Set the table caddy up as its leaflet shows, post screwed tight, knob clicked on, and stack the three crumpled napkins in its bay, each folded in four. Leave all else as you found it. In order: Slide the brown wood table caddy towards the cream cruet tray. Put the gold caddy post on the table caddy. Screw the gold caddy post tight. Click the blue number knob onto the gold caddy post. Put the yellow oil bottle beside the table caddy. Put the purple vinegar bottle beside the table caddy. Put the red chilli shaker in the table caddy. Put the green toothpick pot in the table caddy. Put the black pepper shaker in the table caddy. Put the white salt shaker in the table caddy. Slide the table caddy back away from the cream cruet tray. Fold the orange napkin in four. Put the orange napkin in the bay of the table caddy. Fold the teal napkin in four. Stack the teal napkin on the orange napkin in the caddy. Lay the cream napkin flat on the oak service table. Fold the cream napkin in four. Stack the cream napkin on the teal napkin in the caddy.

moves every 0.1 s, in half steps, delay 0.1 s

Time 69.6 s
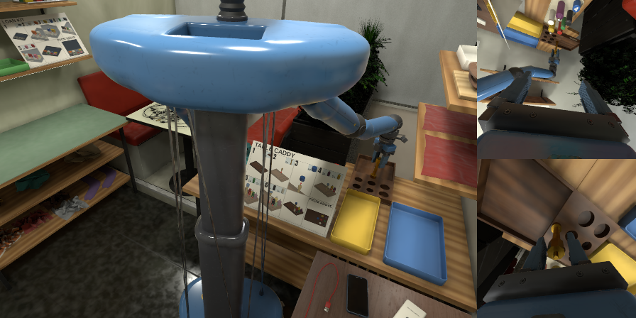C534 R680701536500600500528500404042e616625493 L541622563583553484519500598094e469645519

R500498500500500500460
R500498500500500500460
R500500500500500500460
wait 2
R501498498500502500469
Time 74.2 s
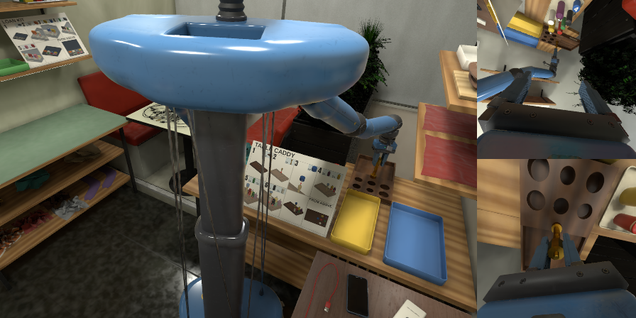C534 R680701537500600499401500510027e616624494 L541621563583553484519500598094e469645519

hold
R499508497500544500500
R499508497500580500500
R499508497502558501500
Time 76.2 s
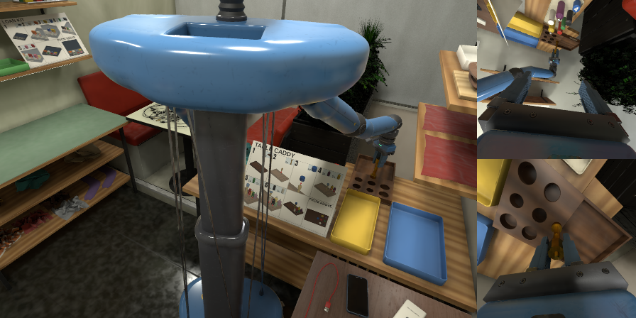C534 R681701536500600499472501596027e616624494 L541621563583553484519500598094e469645519

R499508497502508501500
R498508499502544501500
R498508499502576501500
R498508499502556501500
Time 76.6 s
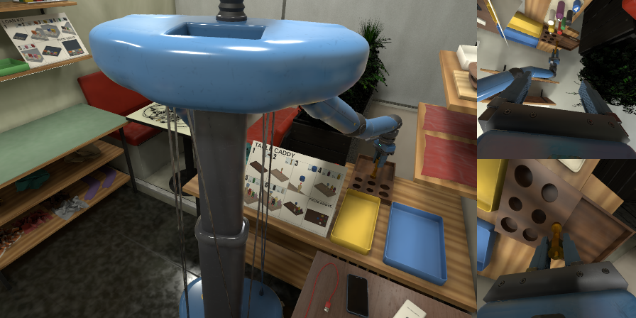C534 R681701536500600499486501599027e616624494 L541622563583553484519500598094e469645519

R499508497502520501500
R499508497502504501500
hold
R498508499502508501500
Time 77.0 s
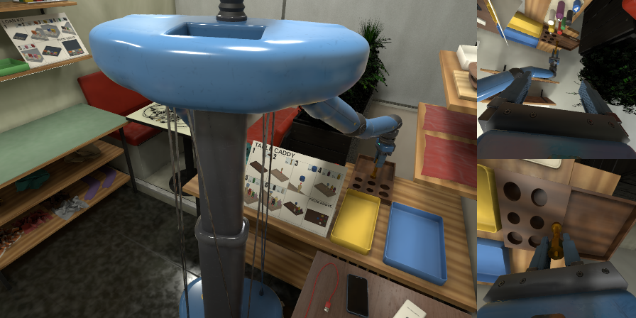C534 R681701536500600499511501599027e616624494 L541622563583553484519500598094e469645519

R498508499502544501500
R498508499502574501500
R498508499502556501500
R498508499502522501500
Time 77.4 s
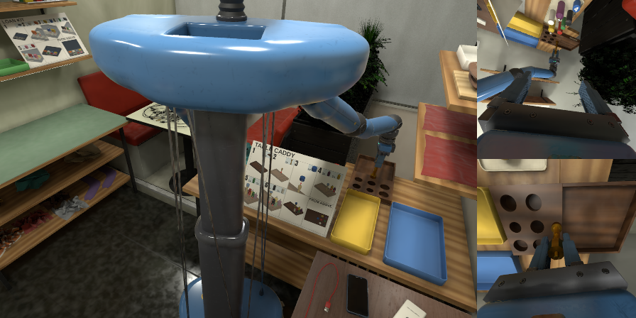C534 R681701536500600499540501592027e616624494 L541621563583553484519500598094e469645519

hold
hold
R498506499503544499500
R498506499503580499500
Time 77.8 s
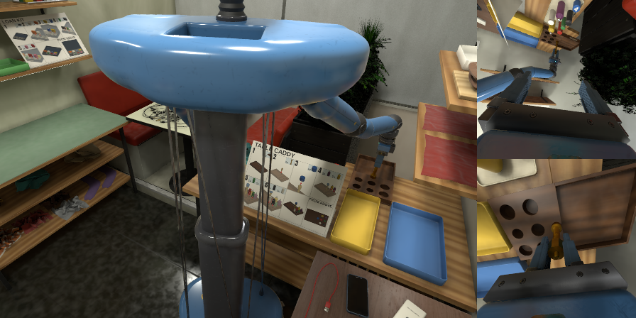C534 R680701536500600499548501588027e616624494 L541621563583553484519500598094e469645519

R500506500502558501500
hold
R498506499503504499500
hold
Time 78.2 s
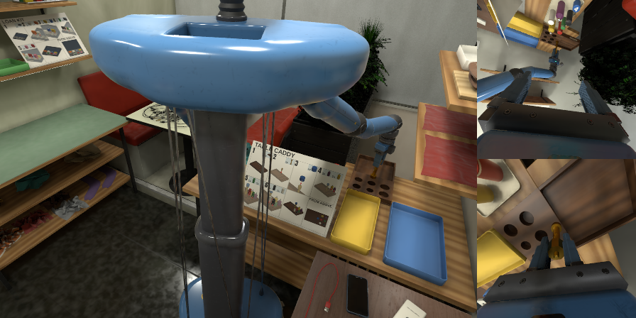C534 R680701536500600499578501563027e616623494 L541621563583553484519500598094e469645519

hold
R498506499502544501500
R500506500502580501500
R500506500503558499500
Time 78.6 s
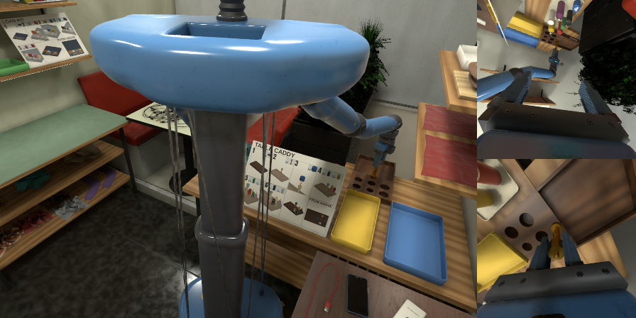C534 R680701536500600499590501544027e616623494 L541621563583553484519500598094e469645519

R500506500503522499500
hold
hold
R500506500503544499500
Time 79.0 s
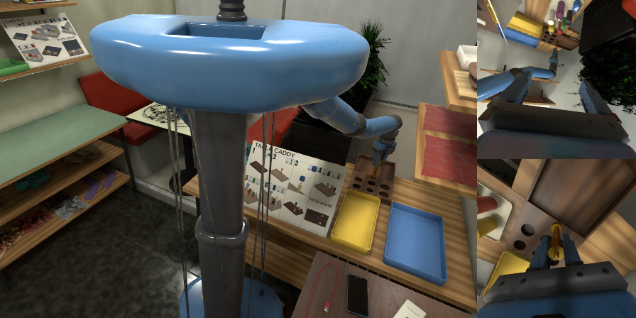C534 R680701536500600499596500528027e616624494 L541622563583553484519500598094e469645519

R500506500503580499500
R500506500503558499500
R500506500502522501500
hold
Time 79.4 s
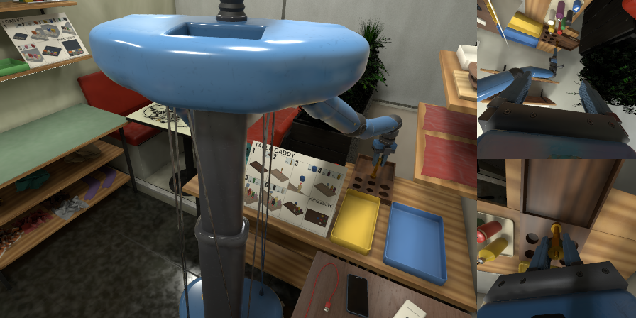C534 R680701536500600499599500490027e616624494 L541622563583553484519500598094e469645519

hold
R500506500500544500500
R500506500500580500500
R498506499503558499500
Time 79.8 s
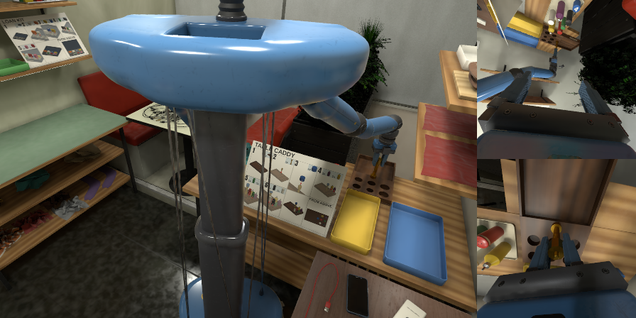C534 R680701536500600499597500476027e616624494 L541621563583553484519500598094e469645519

hold
R501506498500504500500
hold
hold
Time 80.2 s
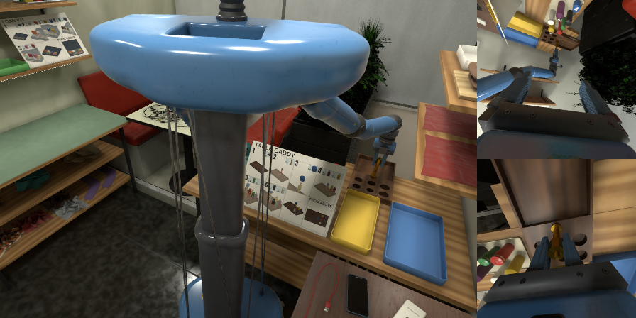C534 R680701537500600500588500452027e616624493 L541621563583553484519500598094e469645519

R500502500500500500515
R498500499
R498498499
hold
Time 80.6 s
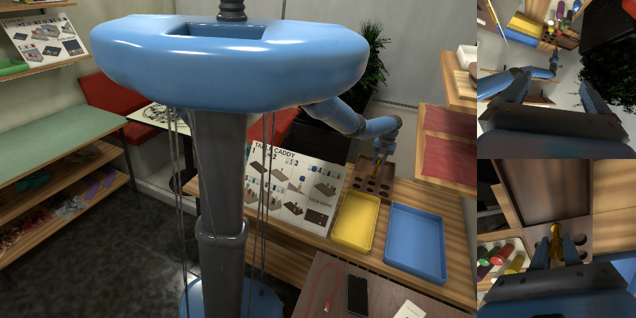C534 R680701536500600500588500452027e615625493 L541622563583553484519500598094e469645519

hold
hold
hold
hold
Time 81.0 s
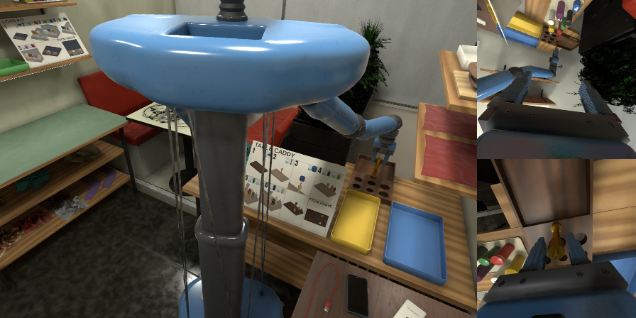C534 R680701536500600500588500452042e615625493 L541621563583553484519500598094e469645519

hold
hold
R501500498500456500500
R501498498500414500500
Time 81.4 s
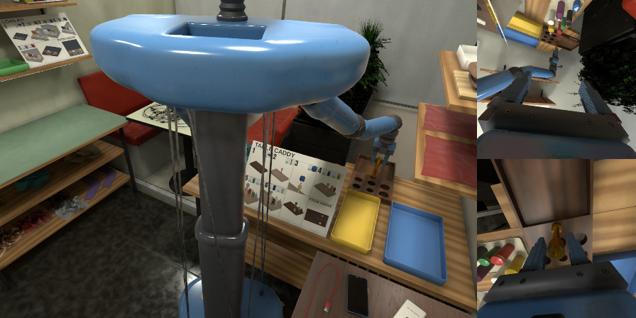C534 R680701536500600500593500464042e615625493 L541622563583553484519500598094e469645519

R500498500500400500500
R500500500500398500500
R500500500500396500500
R500500500500396500500
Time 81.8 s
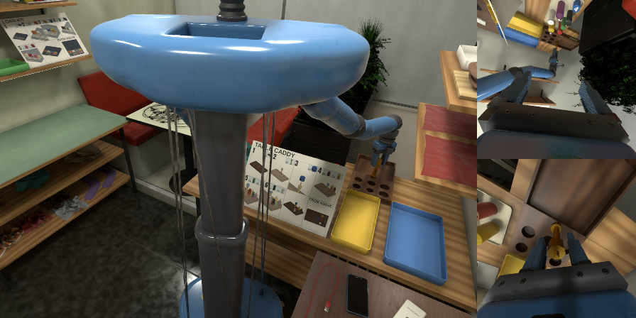C534 R681701536500600500595500531042e615625493 L541622563583553484519500598094e469645519

R498500499500398500500
R498498499500398500500
R500498500500398500500
R500500500500398500500
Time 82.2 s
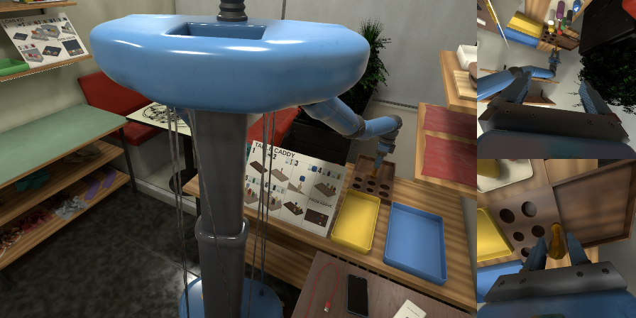C534 R680701536500600500546500589042e615626493 L541622563583553484519500598094e469645519

R501500498500398500500
R501500498500398500500
R500498500498396499500
R498498499498396499500
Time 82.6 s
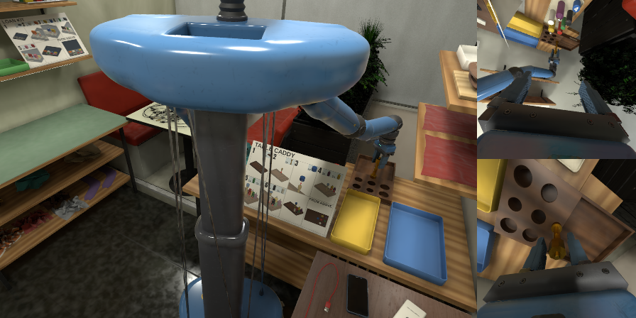C534 R681701536500600500470500595042e615625493 L541622563583553484519500598094e469645519

R498500499500398500500
R500500500500398500500
R500498500500398500500
R500498500500398500500
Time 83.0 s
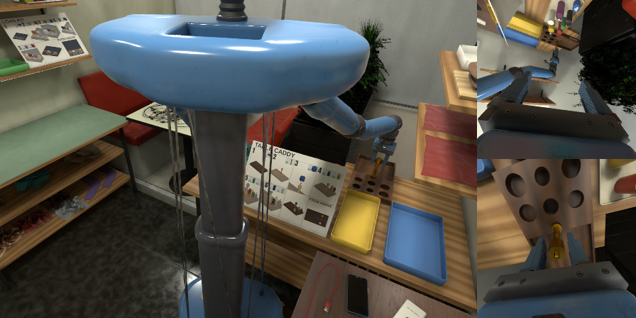C534 R680701536500600500407500537042e615625493 L541622563583553484519500598094e469645519

R498500499500396500500
R500500500500396500500
R500500500500398500500
R500498500500398500500
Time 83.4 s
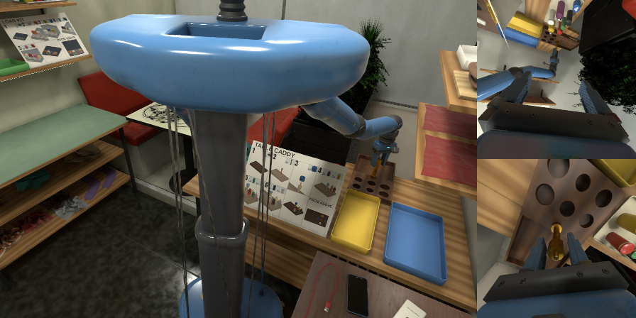C534 R681701537500600500405500469042e616625493 L541622563583553484519500598094e469645519

R499500497500398500500
R501500498500398500500
R500500500500398500500
R500498500501398498500
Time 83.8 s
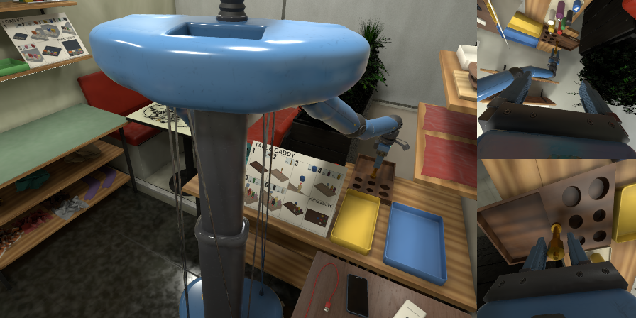C534 R681701536500600500454500411042e616625493 L541622563583553484519500598094e469645519

R498498499501396498500
R498500499500404500500
R500500500500442500500
R500498500500480500500
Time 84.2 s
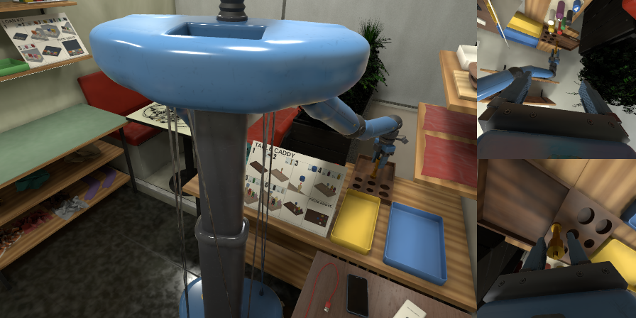C534 R680701536500600500526500404042e615625493 L541622563583553484519500598094e469645519

hold
hold
R500500500500500500460
R500500500500500500460
R500500500500500500460
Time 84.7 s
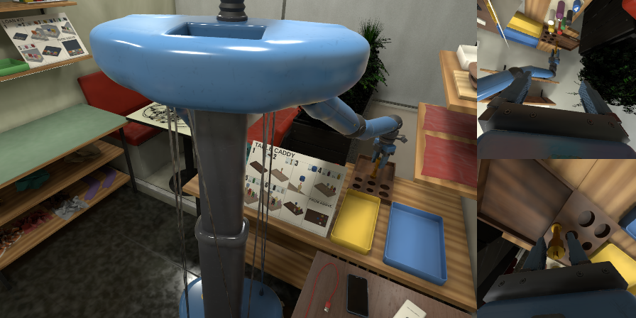C534 R680701536500600500528500404037e616625493 L541622563583553484519500598094e469645519

R500500500500500500463
hold
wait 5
R501504498
R501508498
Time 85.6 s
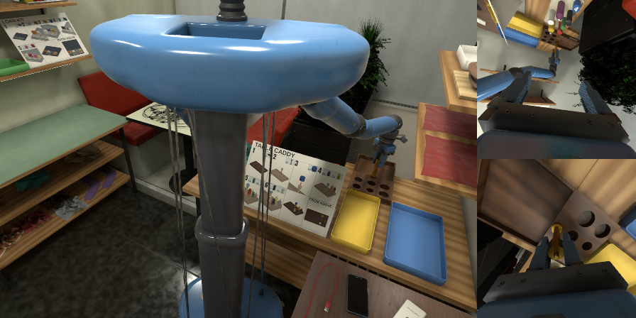C534 R680701537500600500528500404027e616625493 L541622563583553484519500598094e469645519

hold
hold
hold
R501510498500544500500
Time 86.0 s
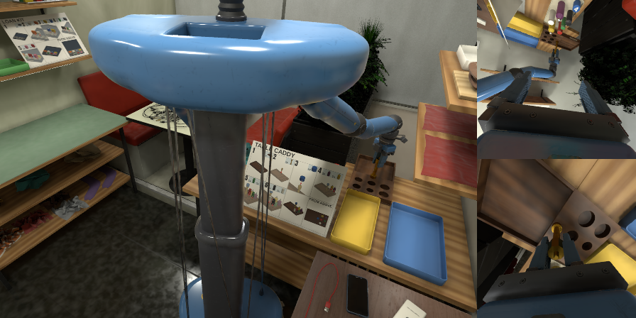C534 R680701537500600500528500404027e616624493 L541621563583553484519500598094e469645519

R501510498500580500500
R501510498500558500500
R501508498500522500500
hold
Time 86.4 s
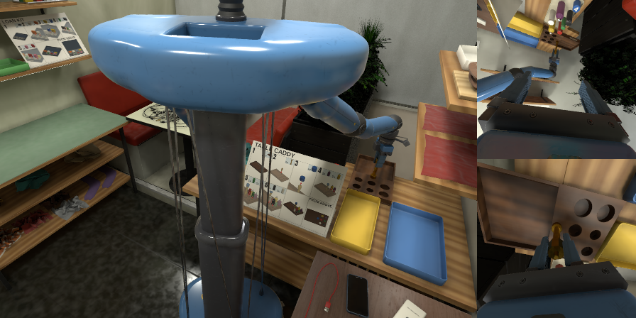C534 R680701537500600500490500401027e616624494 L541621563583553484519500598094e469645519

hold
R501508498500544500500
R501508498500580500500
R501508498500558500500
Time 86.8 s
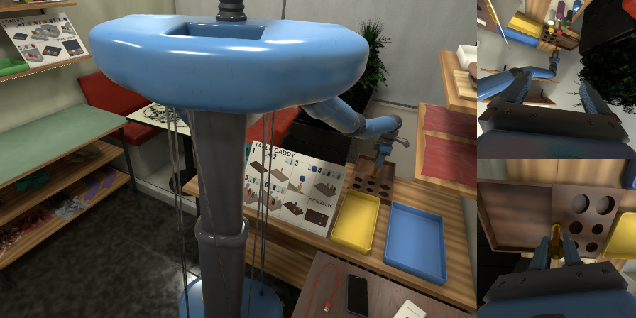C534 R680701537500600500468500405027e616624494 L541621563583553484519500598094e469645519

R501508498500522500500
hold
hold
R501508498500544500500
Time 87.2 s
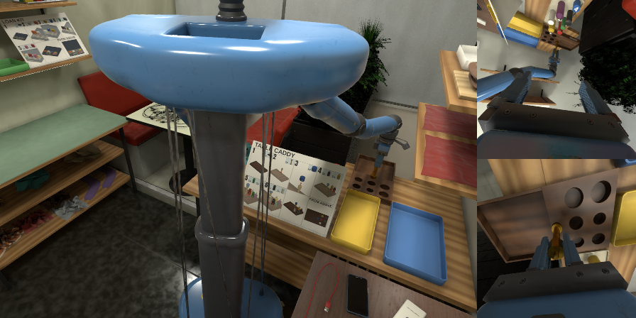C534 R680701537500600500452500412027e616624494 L541621563583553484519500598094e469645519

R501508498502580501500
R499508497502558501500
hold
R501508498502504501500
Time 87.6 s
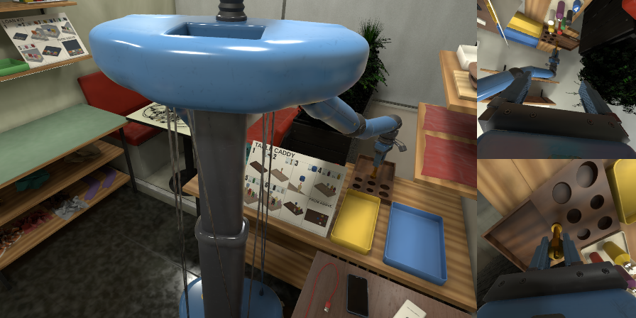C534 R680701537500600499422500437027e616624493 L541622563583553484519500598094e469645519

hold
hold
R501508498502544501500
R501508498502580501500
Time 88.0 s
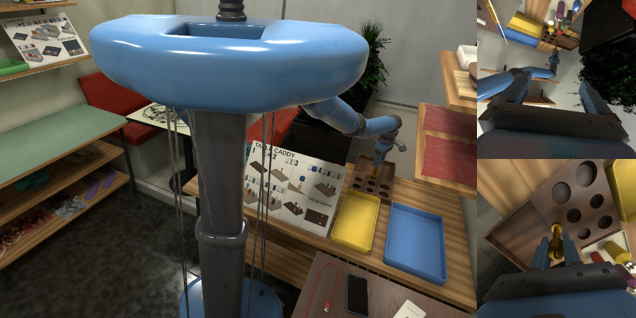C534 R680701537500600499419500441027e616624494 L541621563583553484519500598094e469645519

R499508497502558501500
R499508497502522501500
hold
hold
